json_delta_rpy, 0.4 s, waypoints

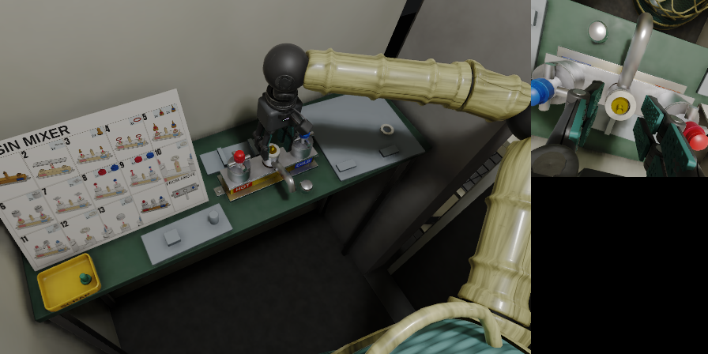R 651 -81 122, 0 0 -100, -20 98 0, 49. Base. Camera 147 155 832, 50 -22 -84, -29 -95 8

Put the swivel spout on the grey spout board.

{"arm": {"position": {"x": 0.1, "y": 0.4, "z": -30.8}}, "base": {"forward": 0.1, "left": 0.0, "turn_left": 0.0}}
